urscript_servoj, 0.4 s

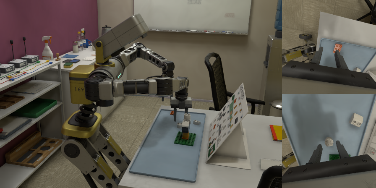R joints 93 -6 -104 71 -83 78 -19, 431 98 54, 0 0 -100, 100 9 0, 46. L joints 117 75 -124 124 -89 79 -52, 347 312 86, 1 0 -100, 99 -15 1, 39. Torso joints 310. Base. Camera 411 -1484 742, -12 94 -33, 99 13 1
servoj([1.6154, -0.1093, -1.8116, 1.2395, -1.4498, 1.3548, -0.3325]) # right
rq_move(149) # right
servoj([2.0369, 1.3123, -2.1622, 2.1675, -1.5560, 1.3865, -0.8993]) # left
rq_move(164) # left
set_torso([0.310])
set_base([0.000, 0.000, 0.0000])

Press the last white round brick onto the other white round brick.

servoj([1.5886, -0.1099, -1.8300, 1.2322, -1.4694, 1.3302, -0.3347]) # right
servoj([2.0364, 1.3112, -2.1620, 2.1666, -1.5555, 1.3861, -0.8989]) # left
set_base([0.000, 0.000, -0.0001])
